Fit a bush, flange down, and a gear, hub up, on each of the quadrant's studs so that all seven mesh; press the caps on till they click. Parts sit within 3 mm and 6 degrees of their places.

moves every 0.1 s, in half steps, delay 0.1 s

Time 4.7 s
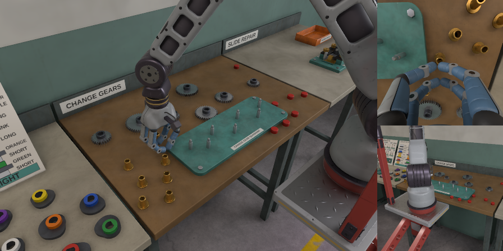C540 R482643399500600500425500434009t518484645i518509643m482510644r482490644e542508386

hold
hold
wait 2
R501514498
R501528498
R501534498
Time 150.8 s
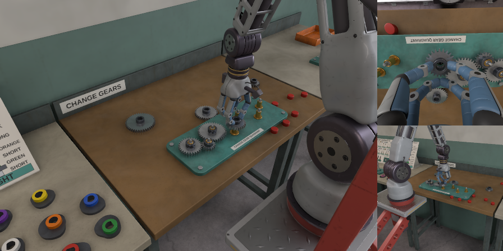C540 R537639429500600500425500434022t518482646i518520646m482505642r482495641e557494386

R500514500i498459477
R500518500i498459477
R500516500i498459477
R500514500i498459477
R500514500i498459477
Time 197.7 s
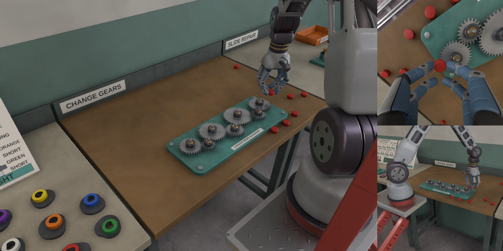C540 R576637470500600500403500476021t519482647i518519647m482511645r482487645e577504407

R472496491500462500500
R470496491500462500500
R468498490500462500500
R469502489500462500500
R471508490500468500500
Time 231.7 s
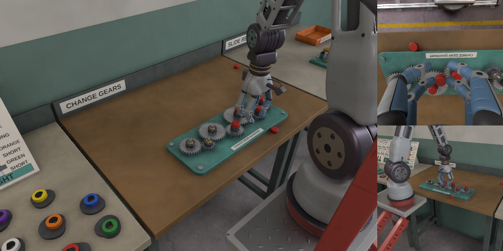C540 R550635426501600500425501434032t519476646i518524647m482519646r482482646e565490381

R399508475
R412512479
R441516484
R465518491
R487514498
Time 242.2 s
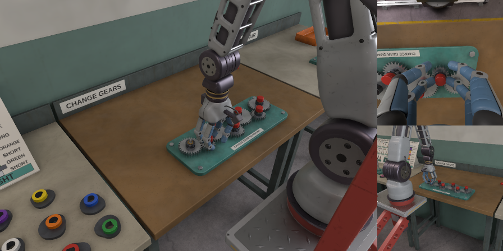C540 R521642404500600500424500435031t519476647i518523647m482519646r482482646e547492376

Rm500504499r500496499
Rm500504500r500494500
Rm500502501r500496501
Rr500498501
Rr500500501
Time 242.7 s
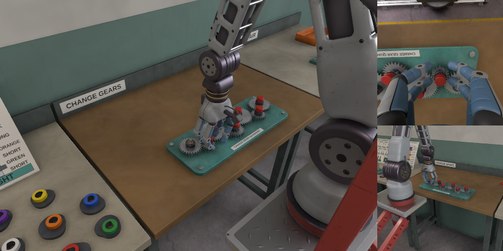C540 R521642404500600500424500435031t519476647i518523647m482525647r482475646e547492376

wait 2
R500482500m500499500r500501500
R500464500
R501456498r500501500
R500466500
R500478500
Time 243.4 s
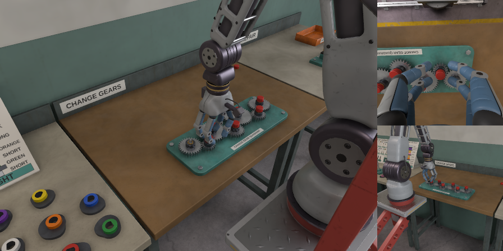C540 R521635404500600500424500435031t519476647i518523647m482524647r482476646e551490371

hold
hold
hold
B500499500
B500492500
B500477500
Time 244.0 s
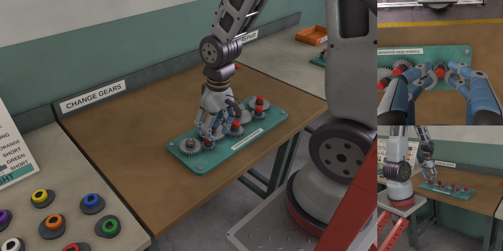C540 R521633404500600500424500435031t519476647i518523647m482524647r482476646e553489369

B501461500
B501448500
B501443500
B501443501
B501449501
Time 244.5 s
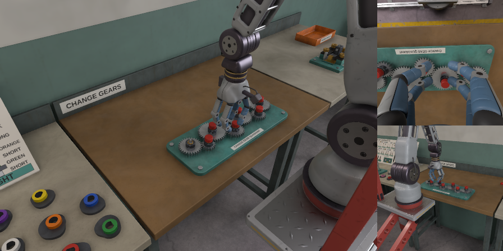C540 R536633417500600500424500435031t519476647i518523647m482524647r482476646e568489382

B500460500
B500475500
hold
hold
hold
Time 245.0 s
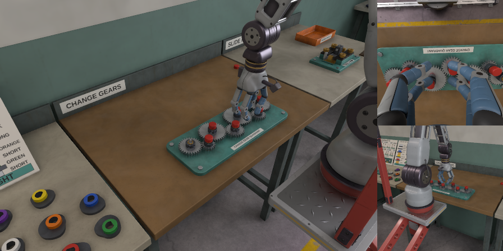C540 R549633429500600500425500434031t519476647i518523647m482524647r482476646e582489394

hold
hold
hold
R502496516
R502494533
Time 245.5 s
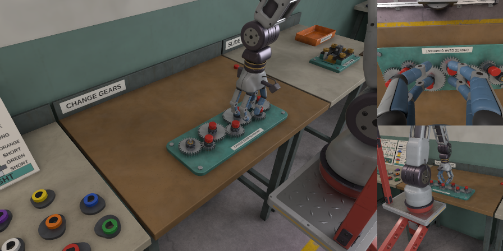C540 R549633428500600500425500434031t519476647i518523647m482524647r482476646e581489393

R503494563
R504494583
R505496603
R507498608
R506500613
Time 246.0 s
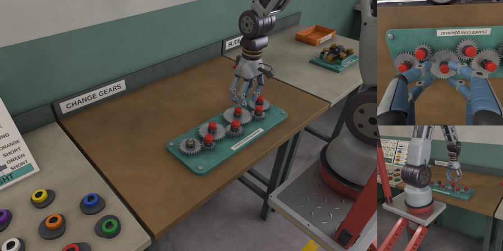C540 R550632448500600500424500434031t519476647i518523647m482524647r482476646e581491401

R507500611
R507500611
R507502611
R504504612
R506504613
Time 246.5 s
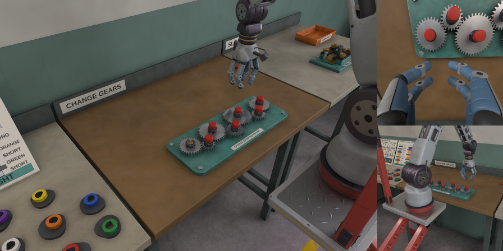C540 R551632477500600500424500434031t519476647i518523647m482524647r482476646e580498417

R506504613
R507506611
R505508610
R505508610
R504510612
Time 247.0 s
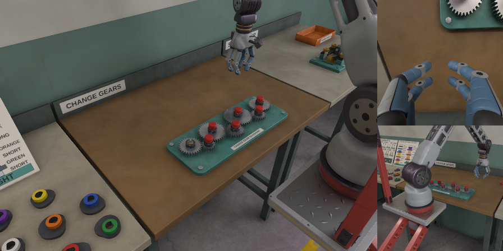C540 R553634505500600500424500435031t519476647i518523647m482524647r482476646e579510434

R507512611
R505516610
R505518610502498501500
R504522609
R506526605
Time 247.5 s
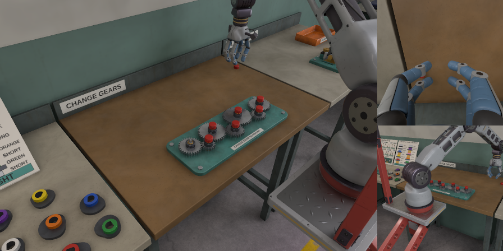C540 R554637534500600499425500434031t519476647i518523647m482524647r482476646e579529452

R506532591
R504534573
R501532544
R502530523
R499516509
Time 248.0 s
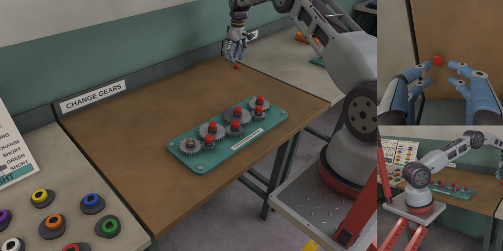C540 R555646552500600499425500434031t519476647i518523647m482524647r482476646e579554465

R499508504
R500500500
hold
hold
hold
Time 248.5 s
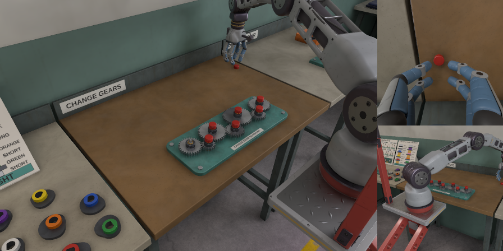C540 R555647553500600500425500434031t519476647i518523647m482524647r482476646e579556465

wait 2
R503504499
R507508500
R507514500
R503520499
R498522499
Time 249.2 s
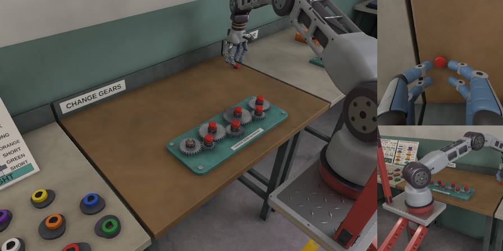C540 R556649553500600500425500434031t519476647i518523647m482524647r482476646e579556465

R498520499
R500514500
R500508500
hold
R500500500
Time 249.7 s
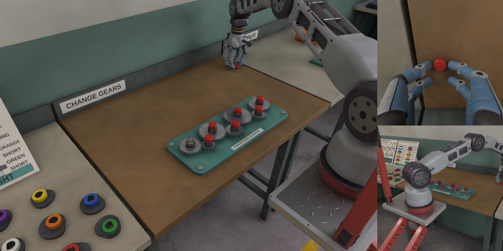C540 R556653553500600500425500434031t519476647i518523647m482524647r482476646e579558466

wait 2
R500502500t500504500i500496500m500497500r500503500
R500504500t500506500i500495500m500493500r500507500
Rt500506500i500495500m500495500r500509500
Rt500506500i500495500m500495500r500505500
Rt500501500i500499500m500495500r500505500
Rt500503498i500495498m500497499r500502499
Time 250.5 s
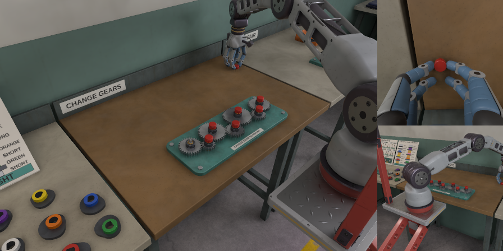C540 R556653553500600500425500434022t519482647i518520647m482517647r482484646e579559466

Rt500507497i500490496m500493497r500507497
R499498497t500510496i500486495m500491496r500509496
R498484492i500487496
R493468481
R481458453
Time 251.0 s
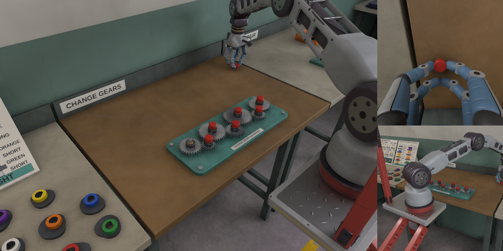C540 R556651551500600500425500434020t519483646i518519646m482508643r482493643e579557466

R468458425
R461462404
R460472395
R460478391
R457482392
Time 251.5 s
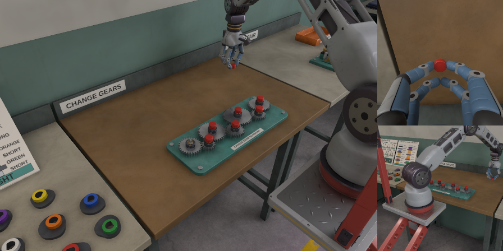C540 R547642530500600501425500434020t519483646i518519647m482508643r482493643e575534454

R457486392
R457488392
R459490390
R456490390
R456490390
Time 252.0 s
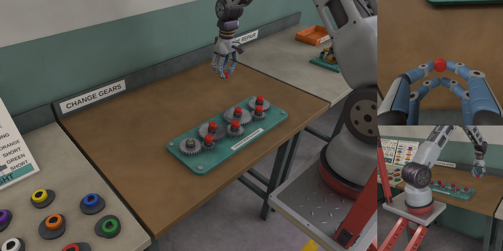C540 R537639502500600501425501434020t519483646i518519647m482508643r482493643e570517438

R457492392
R459494390
R459496390
R457496392
R457496392
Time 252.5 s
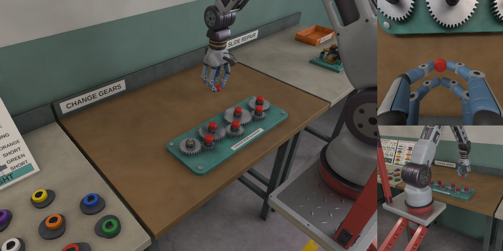C540 R526637474500600501425501434020t519483646i518519647m482508643r482493643e566507422

R456496390
R456496390
R457498392
R459500390497500501500
R459500390
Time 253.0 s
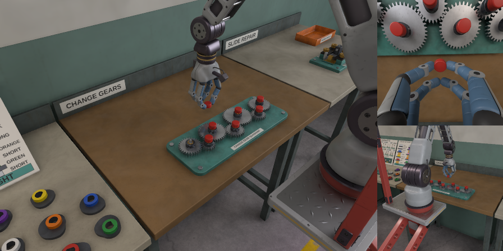C540 R515636446500600501425501434020t519483646i518519647m482508643r482493643e561501407

R457500392
R459502393
R459504397
R465504413
R474504432
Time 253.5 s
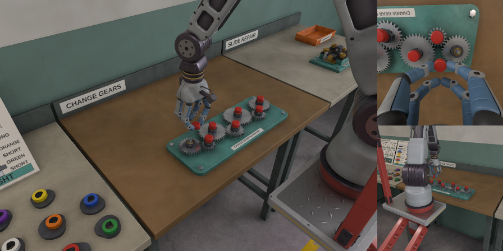C540 R504637418500600501425501434020t519483646i518519647m482508643r482493643e556499394

R484506456
R491508474
R496508492
R499504497
R500502500
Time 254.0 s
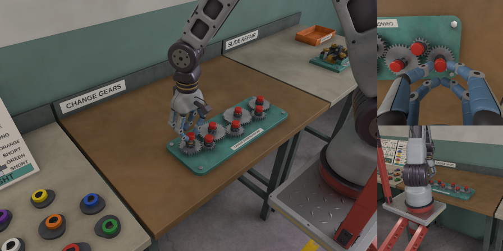C540 R501639410500600500425500434020t519483646i518519647m482508643r482493643e553499389

R500502500
hold
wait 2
R501504503
R501510503
R501512503
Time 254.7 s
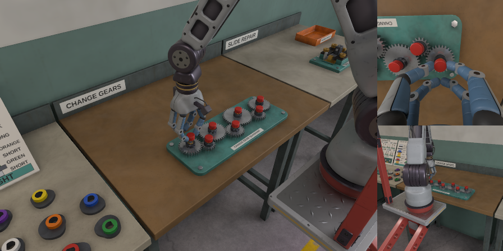C540 R501639410500600500425500434020t519483646i518519647m482508643r482493643e552499389

R500510500
R500510500
R500510500
R500508500
R500504500
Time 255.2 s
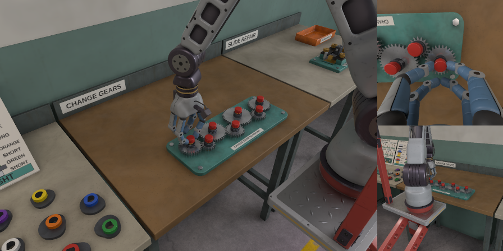C540 R501642410500600500425500434019t519483646i518519647m482508643r482493643e550501390

hold
hold
Rt500506499i500490497
R500498500t500502500i500496499m500499500r500501500
Rt500500499i500501500m500501500r500499500
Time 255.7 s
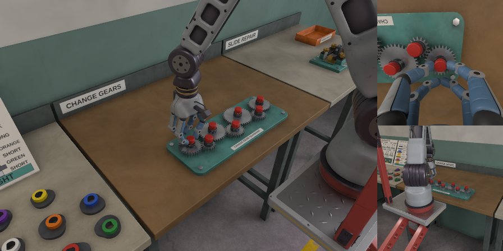C540 R501642410500600500425500434020t519483647i518519647m482508643r482493643e550501390

Rt500500499
Rt500499500i500501500m500501500r500499500
Rt500499500m500502500r500498500
Rt500497500i500503500m500504500r500496500
Rt500495500i500505500m500509502r500490502
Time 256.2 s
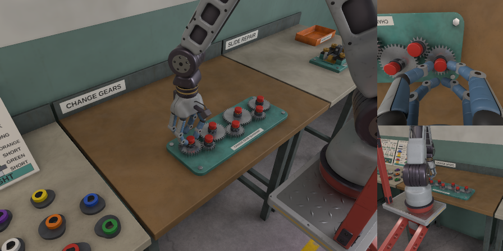C540 R501642410500600500425500434024t519481647i518521647m482509643r482491643e550501390

Ri500504500m500511503r500489503
R500498500t500498500i500501500m500509503r500490503
R500488500m500506502r500493502
R500478500m500504501
R500472500
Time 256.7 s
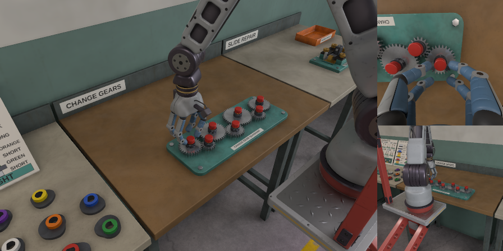C540 R501641410500600500425500434032t519477647i518524647m482521647r482478646e551501390

R500478500
Rr500499500
R501500498
hold
hold
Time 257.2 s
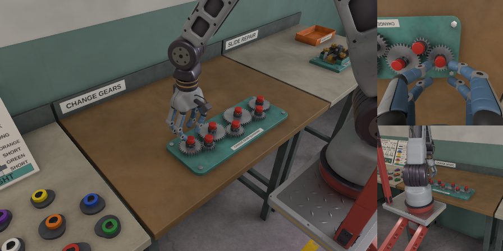C540 R501637410500600500425500434032t519477647i518524647m482523647r482477647e554499389

hold
Rt500503502i500498501m500498501r500502501
Rt500503502
Rm500497500r500503500
R500500500500502500500t500505500i500498501m500496500r500504500
Rt500505500i500498501m500496500
Rt500506499i500497500m500496499r500504499
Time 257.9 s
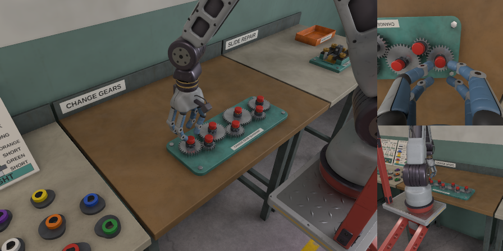C540 R501637410500600500425500434026t519481648i518522648m482520647r482480647e554499389

Rt500506499i500496500m500496499r500504499
Rt500506499i500496500m500496499r500504500
Rt500505499i500496500m500496500r500503500
Ri500496499m500496499r500504499
Ri500495499m500496499r500504499
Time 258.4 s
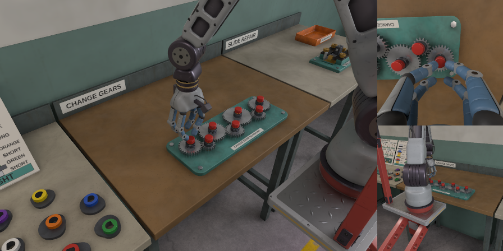C540 R501637410500600500424500434011t519490647i518517649m482514647r482485647e554499389

Rm500496499r500504499
Ri500496499m500496499r500504499
Ri500496499m500496499r500504499
Ri500496499m500496499
Ri500497499r500503499
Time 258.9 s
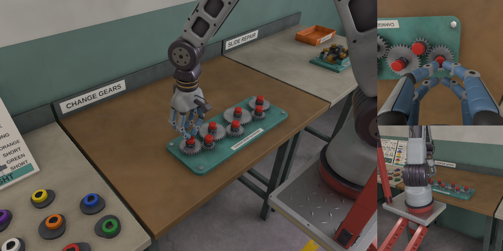C540 R501637410500600500424500434004t519491647i518511647m482509645r482491645e554499389

Rm500497500r500503500
Rm500498500r500503500
Ri500499500m500498499r500503499
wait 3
R500512500
R500526500
R499532502
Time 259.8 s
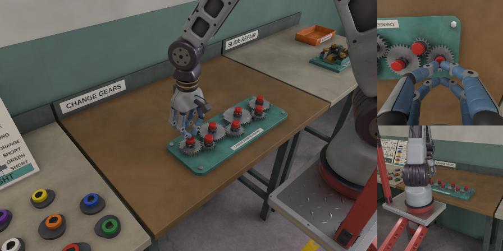C540 R501638410500600500424500434001t519491647i518508646m482507645r482493645e553499389

R499532502
R500532500i500498500
R500530500
R500518500
R500506500
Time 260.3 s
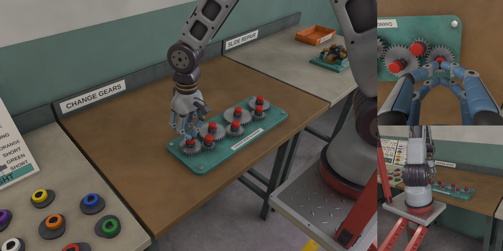C540 R501639410501600499425500434001t519491645i518508645m482507645r482493645e552500390

R500494500
R504484501
R525480502i500501501
R550484505
R566496506
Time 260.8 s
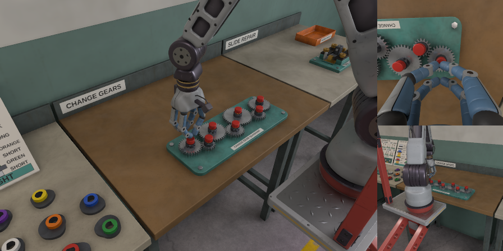C540 R503637410500600500425500434000t519491647i518507646m482507645r482493645e555498389

R563502507
R540508505
R515512503
R502520501
R500524500
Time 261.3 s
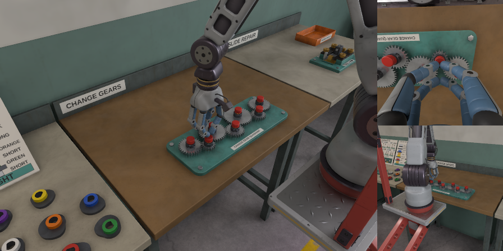C540 R515638412500600500425500434000t519491647i518508647m482507645r482493645e561495389

R498526499
R498532499i500502501
R500530500
R500528500
R498518499i500501501
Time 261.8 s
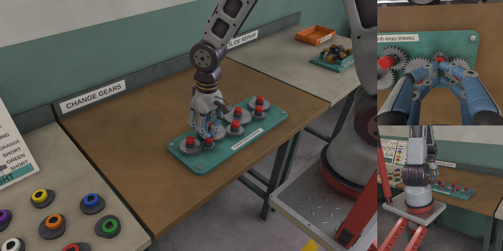C540 R515640412501600499425500434000t519492645i518506644m482507645r482493645e559496390

R498504499i500500501
R498492499t500500501
R502484504i500500501
R509480530i500501501
R516484559
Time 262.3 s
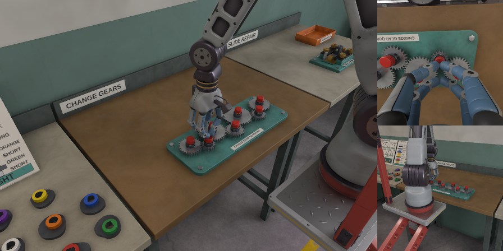C540 R515638412500600500425500434000t519492646i518507646m482507645r482493645e560495389

R519496576
R518504573
R511508548
R505510518
R499518502
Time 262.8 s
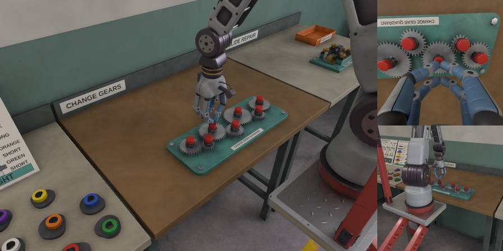C540 R519637427500600499424499435000t519492646i518508646m482507645r482493645e563496397

R500524500
R500526500
R500532500
R501532498i500500501
R501528498i500498500
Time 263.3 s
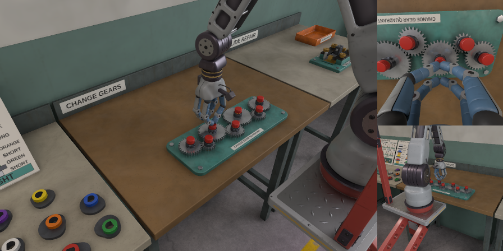C540 R519640427500600499425500434000t519494645i518507645m482507645r482493645e561497398

R501516498
R501504498
R499492497
R506482499i500499501
R537480503i500500501
